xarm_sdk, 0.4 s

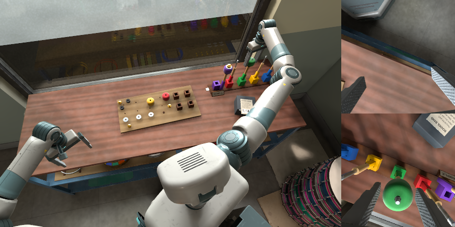R 380 -889 228, 0 0 -100, 29 96 0, 68. L 570 234 253, 0 0 -100, 0 100 0, 128. Base. Camera 42 91 1176, 37 -32 -87, -67 -74 -1
right.set_servo_cartesian([379.7, -888.6, 227.8, -179.8, -0.2, 163.0])
right.set_gripper_position(450)
left.set_servo_cartesian([570.0, 233.6, 252.9, 179.9, -0.1, -180.0])
left.set_gripper_position(850)
base.move(0.0, 0.0, 0.0)

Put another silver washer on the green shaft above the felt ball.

right.set_servo_cartesian([380.5, -888.7, 264.4, -180.0, 0.2, 181.7])
left.set_servo_cartesian([569.9, 233.5, 252.9, 179.9, -0.1, -180.0])
base.move(0.1, 0.0, 0.0)
